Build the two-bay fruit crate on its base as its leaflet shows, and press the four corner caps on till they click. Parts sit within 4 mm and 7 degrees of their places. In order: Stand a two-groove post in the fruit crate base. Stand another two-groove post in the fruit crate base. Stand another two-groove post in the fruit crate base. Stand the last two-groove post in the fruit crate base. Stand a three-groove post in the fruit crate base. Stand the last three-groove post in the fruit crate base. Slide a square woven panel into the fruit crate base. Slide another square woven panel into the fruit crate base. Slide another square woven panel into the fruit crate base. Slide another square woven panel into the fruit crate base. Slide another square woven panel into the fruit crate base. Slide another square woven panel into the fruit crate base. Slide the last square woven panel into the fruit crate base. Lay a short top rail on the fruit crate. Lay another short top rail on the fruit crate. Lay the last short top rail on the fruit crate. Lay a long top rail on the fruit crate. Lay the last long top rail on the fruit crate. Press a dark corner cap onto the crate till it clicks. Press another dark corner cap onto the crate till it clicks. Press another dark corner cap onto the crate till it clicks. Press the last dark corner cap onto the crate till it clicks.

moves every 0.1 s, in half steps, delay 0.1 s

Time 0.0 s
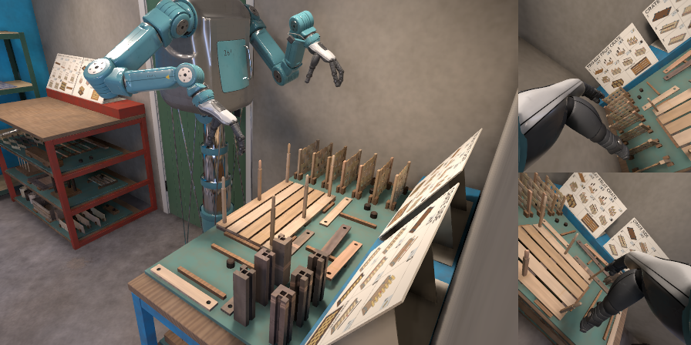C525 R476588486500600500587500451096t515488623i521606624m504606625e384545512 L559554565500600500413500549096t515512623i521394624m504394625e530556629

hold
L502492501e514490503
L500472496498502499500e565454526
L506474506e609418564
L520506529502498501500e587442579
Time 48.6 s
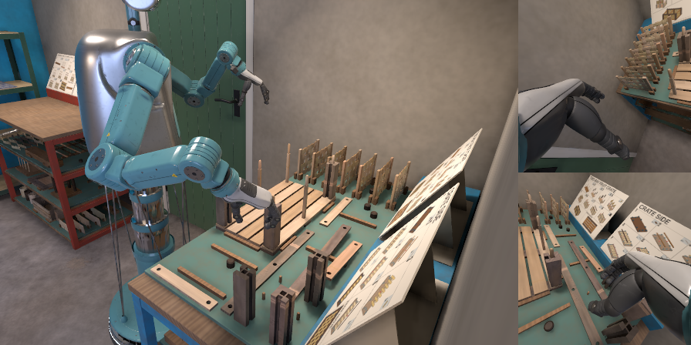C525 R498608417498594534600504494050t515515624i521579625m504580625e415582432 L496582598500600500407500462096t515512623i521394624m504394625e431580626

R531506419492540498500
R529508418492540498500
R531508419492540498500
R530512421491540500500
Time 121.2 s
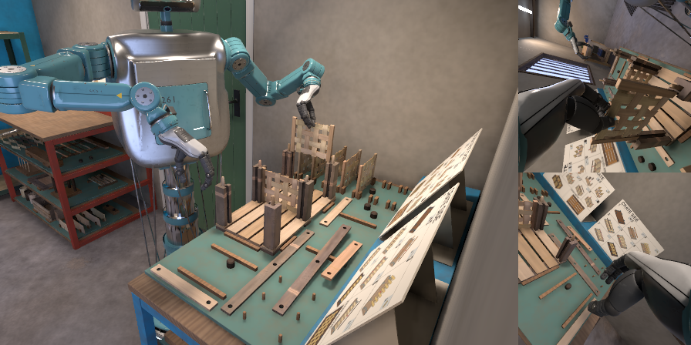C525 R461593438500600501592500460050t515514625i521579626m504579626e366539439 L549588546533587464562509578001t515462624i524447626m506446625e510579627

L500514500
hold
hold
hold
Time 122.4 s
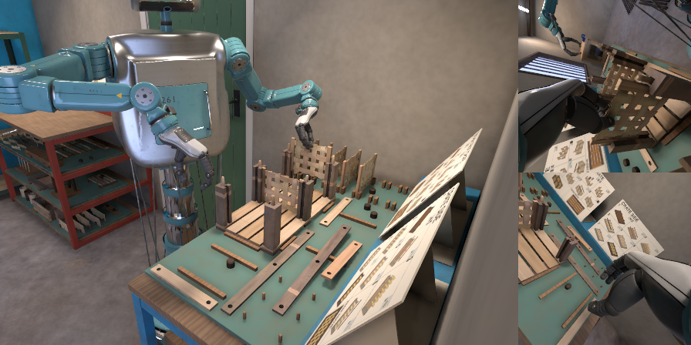C525 R461593438500600501592500460050t515514625i521579626m504579626e366539439 L549611546532588464562509578001t515462624i523447626m506446625e500585626

L499550502
L499534502
L499522502
L500514500
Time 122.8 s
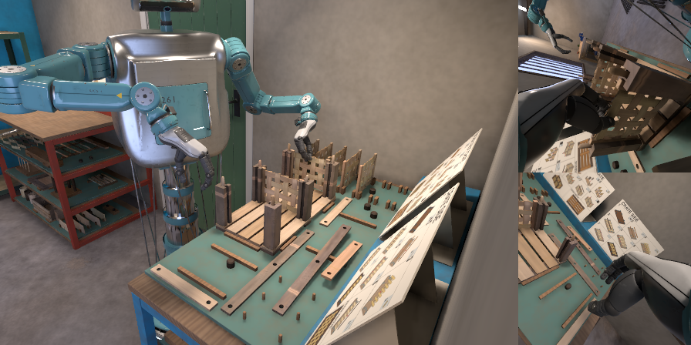C525 R461593438500600501592500460050t515514625i521579626m504579626e366539439 L549622546532588465562509578001t515462624i523447626m506446625e497588625

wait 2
Lt501491497i499506497m500504498
Lt500497499i500502499m500501499
Lt500501500i500499500m500499500
Lt500501500i500499500m500499500
Lt500502500i499498500m500498500
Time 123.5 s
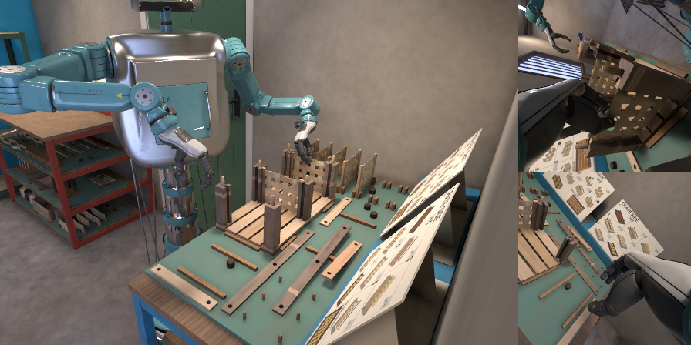C525 R461593438500600501592500460050t515514625i521579626m504579626e366539439 L549624546532588465562509578004t514464624i524445626m506444625e497588624

Lt500502500i500498500m500497500
Lt500505500i499493500m500495500
Lt501504500i500493500m500495500
Lt501502500i500495500
hold
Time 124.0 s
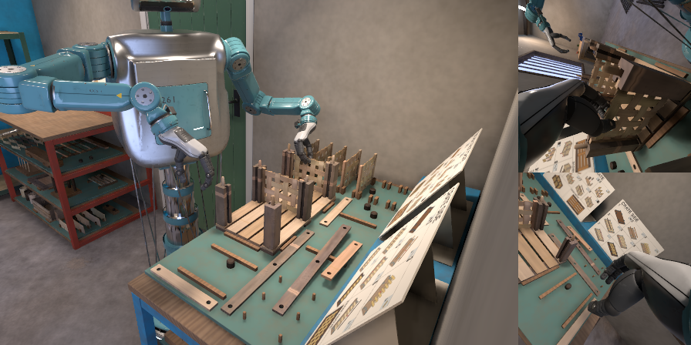C525 R461593438500600501592500460050t515514625i521579626m504579626e366539439 L549624546532588465562509578011t514467624i523441626m506440625e497588624

L500496500t500502500i501498499m500498500
L500480500t500505500i501495499m500494500
L502460501500498500500t500505500i500495500
L511448508500490504500
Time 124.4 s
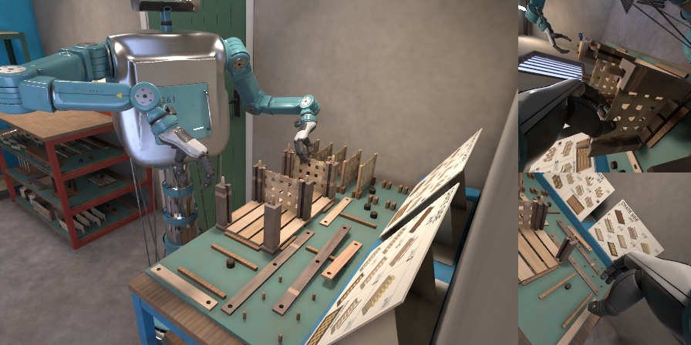C525 R461593438500600501592500460050t515514625i521579626m504579626e366539439 L549622546532588465562509578019t515470624i524436625m506436625e497588625

L521450516500478509500
L525464521500470512500
L527480522500464512500
L528490520500462513500
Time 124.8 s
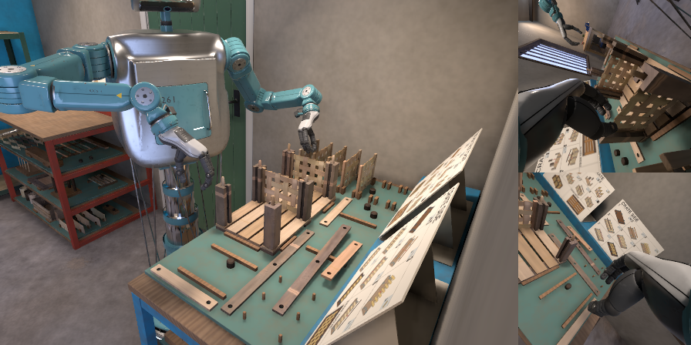C525 R461593438500600501592500460050t515514625i521579626m504579626e366539439 L552613548532589468553511584026t515473624i523433625m506432625e499586626

L528494520500460513500
L527496522501462514500
L529496522501462514500
L529498522501462514500
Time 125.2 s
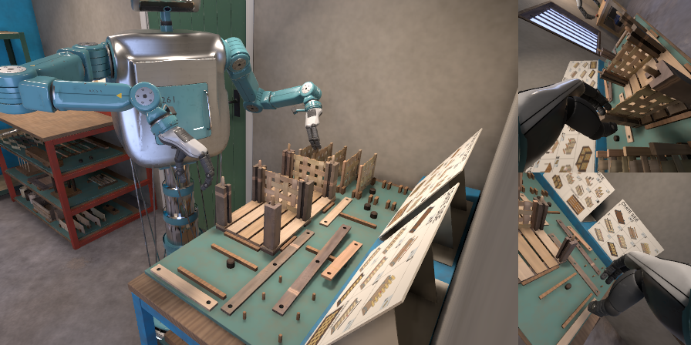C525 R461593438500600501592500460050t515514625i521579626m504579626e366539439 L558611553531592477527514595026t515473624i523433625m506432625e497586627

L530500521500462512500
L530500521500462512500
L529500522500462513500
L530500523501460514500
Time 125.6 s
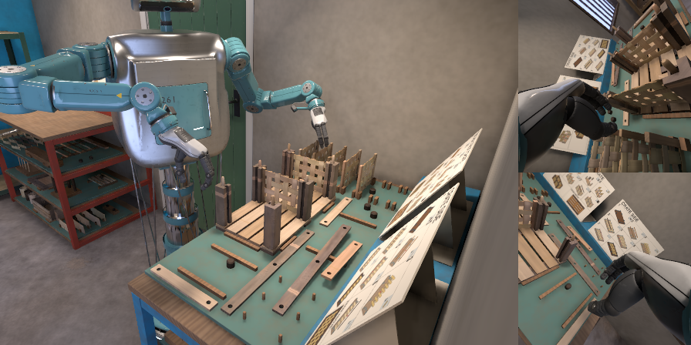C525 R461593438500600501592500460050t515514625i521579626m504579626e366539439 L564611558526596487495515599026t515473624i523433625m506432625e497586626

L530500523501460514500
L530502521501462514500
L530502521500462512500
L529504522500462512500
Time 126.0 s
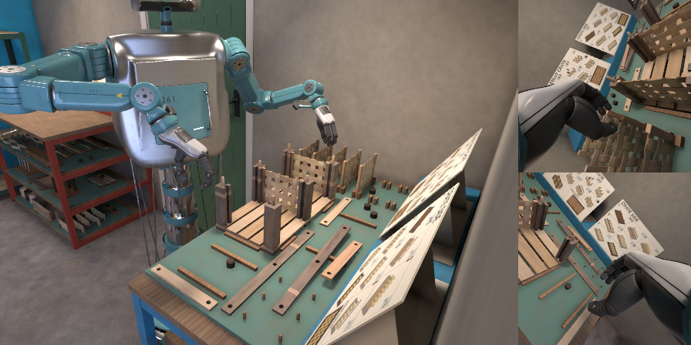C525 R461593438500600501592500460050t515514625i521579626m504579626e366539439 L570611563519598493469513594026t515473624i523433625m506432625e498587625

L529504522501462514500
L529506522501462514500
L530508523501462514500
L529512522501462514500
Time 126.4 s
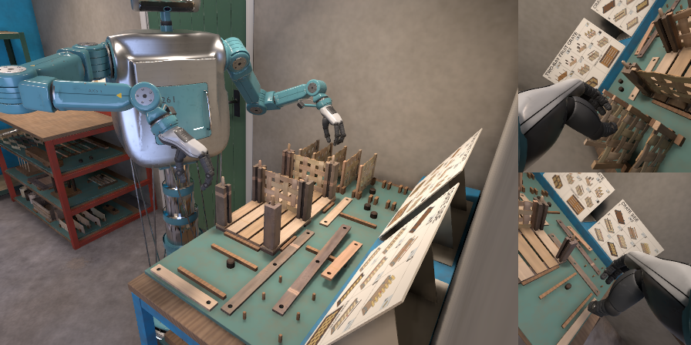C525 R461593438500600501592500460050t515514625i521579626m504579626e366539439 L575612567511599498444508583026t515473624i523433625m506432625e501588623

L529514522500464512500
L524522518501472510500
L517526514502482505500
L508518507501492503500
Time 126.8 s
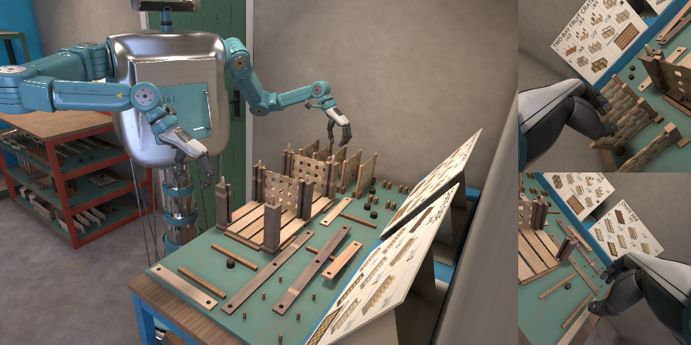C525 R461593438500600501592500460050t515514625i521579626m504579626e366539439 L582616573500600500423500564026t515473624i523433625m506432625e504588621

hold
hold
L500500500
hold
L502506501
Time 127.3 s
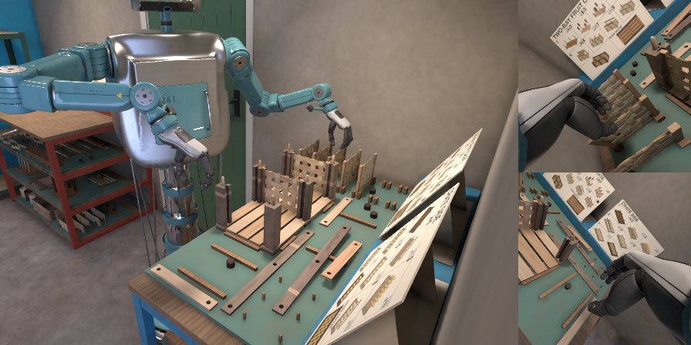C525 R461593438500600501592500460050t515514625i521579626m504579626e366539439 L583618573499600500421499561026t515473624i523433625m506432625e504589620

L504518500499500497500
L504530500
L504536500
L503534499t500496500i500505500m500505500
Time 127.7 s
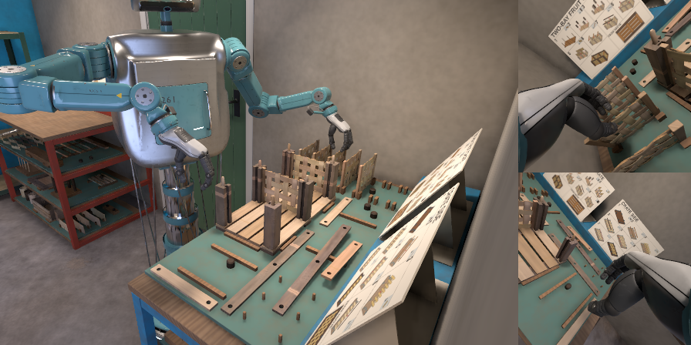C525 R461593438500600501592500460050t515514625i521579626m504579626e366539439 L583622573500600500421500561026t515473624i523433625m506432625e503590620

L502530501
L500522500t500499500i500502500m500502500e492512489
L500514500t501495499i500502499m500501499e493510492
L500508500t500499500i500501500m500501500
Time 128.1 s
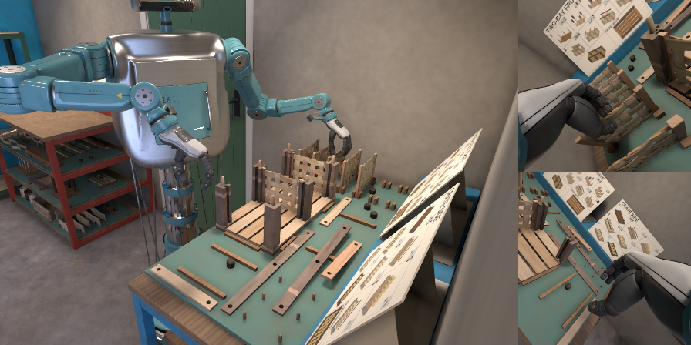C525 R461593438500600501592500460050t515514625i521579626m504579626e366539439 L584627574500600500421500561019t515470624i523437626m506436625e501591618

Lt500498500i500502500
Lt500494498i500504499m500503499
Lt500499500i500502500m500501500
Lt500498501i500504501m500504501
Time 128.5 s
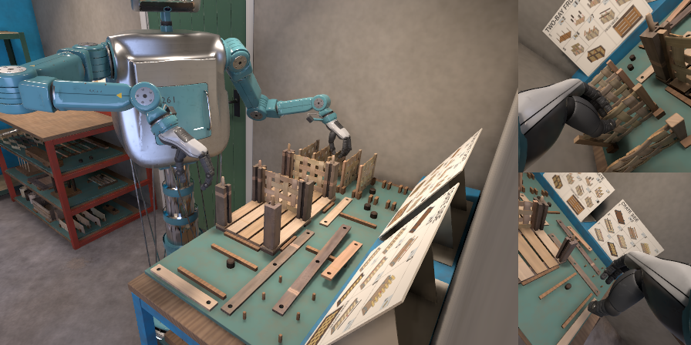C525 R461593438500600501592500460050t515514625i521579626m504579626e366539439 L584628574500600500421500561011t515465623i523440625m506438624e501592618

Li500503501
Lt500497501i500506500m500505500
Lt500495500i500507500m500506500
Lt500494500i500506500m500506500
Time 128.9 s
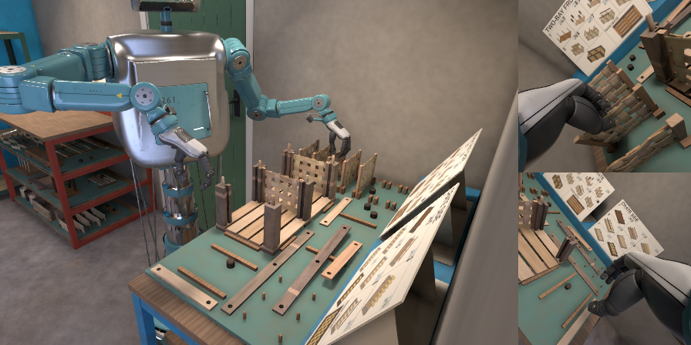C525 R461593438500600501592500460050t515514625i521579626m504579626e366539439 L584628574500600500421500561007t515465625i524443626m506442626e501592618

L500496500t500499500i500502499m500505500
L500478500t500495498i499505498m500501499
L501456498t501489496i499506497m500502497
L501428498501500498500t502483494i499506498m500504497
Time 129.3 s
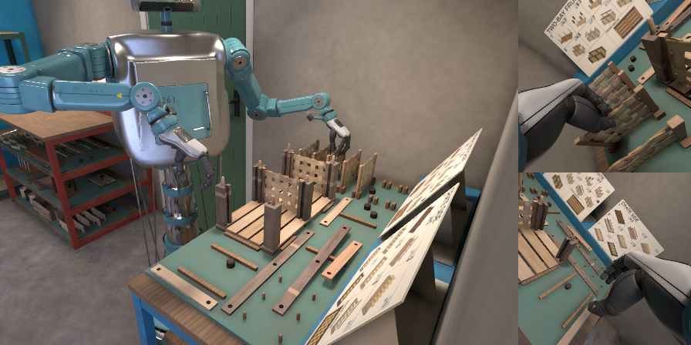C525 R461593438500600501592500460050t515514625i521579626m504579626e366539439 L584625574500600500421500561002t515465625i524449626m506447625e501592618

L498408499t502483494i499505498
L496394498
L493388492t503485495m499505497
L481392476
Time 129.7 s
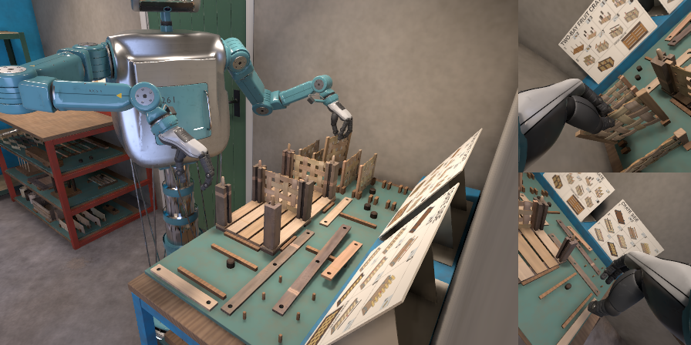C525 R461593438500600501592500460050t515514625i521579626m504579626e366539439 L583606573501600500421501561001t514463625i524450626m507446625e506587621

L466402459
L450422441
L437444427
L430466419499504502500
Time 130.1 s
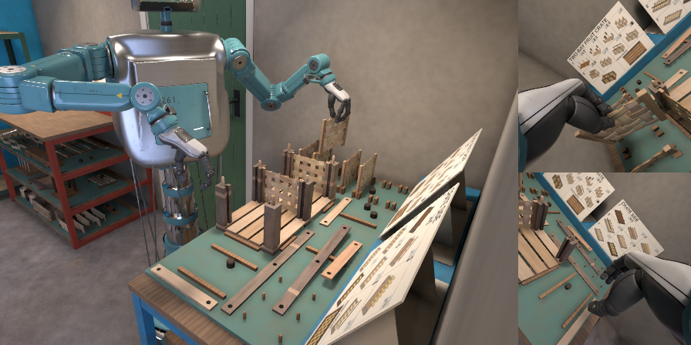C525 R461593438500600501592500460050t515514625i521579626m504579626e366539439 L575588564501600500420501561001t514464625i524450626m506446624e514582621

L428480415499512502500
L430488416499524502500
L432490420499534502500
L435490423497538501500
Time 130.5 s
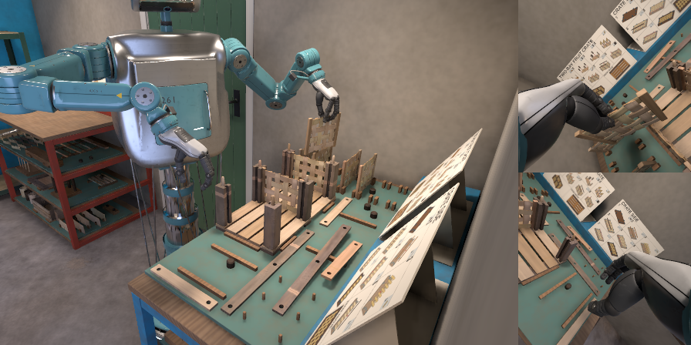C525 R461593438500600501592500460050t515514625i521579626m504579626e366539439 L562584549501600500426501567001t514464625i524450626m506446624e521580618

L437490427497542501500
L439490428497542501500
L440492426497542501500
L438492425497542501500t504484495
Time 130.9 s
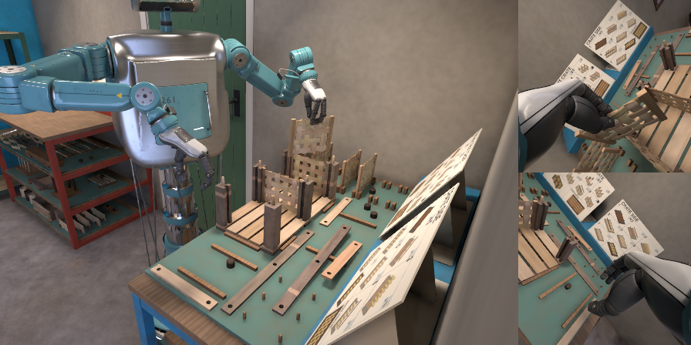C525 R461593438500600500592500460050t515514625i521579626m504579626e366539439 L547582532501600499450501587001t514464625i524450626m506446624e528576613

L438490425497542501500
L438490425496542503500
L440490426496542503500e547464448
L440490426497542501500e538484430
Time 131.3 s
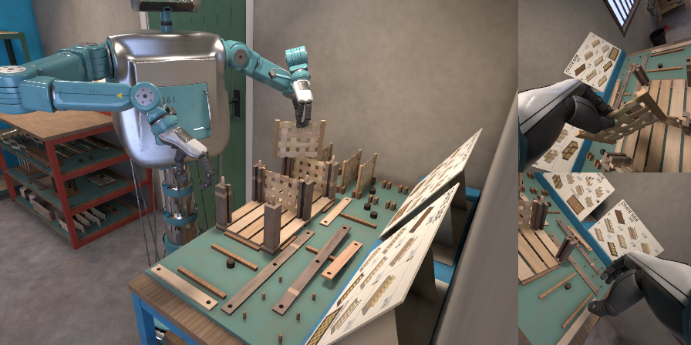C525 R461593438500600500592500460050t515514625i521579626m504579626e366539439 L535580519501600499474501597001t514464625i524450626m506446624e539567606

L438490425497542501500e526508410
L436490424496542503500
L436490424496542503500
L438490425496542500500
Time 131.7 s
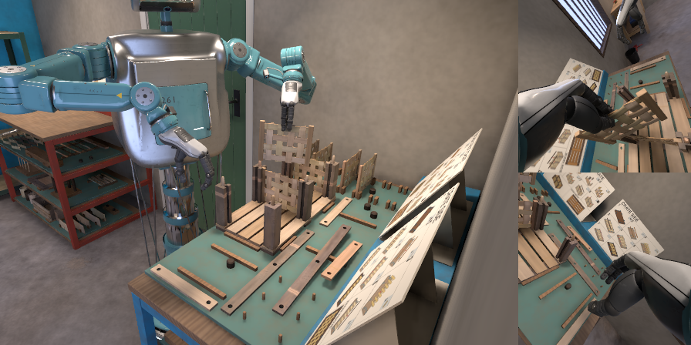C525 R461593438500600500592500460050t515514625i521579626m504579626e366539439 L521578502499600498507502600001t514464625i524450626m506446624e545567588

L440490426496542500500
L437490427497542501500
L437490427497540501500
L439492428497540501500t505484494
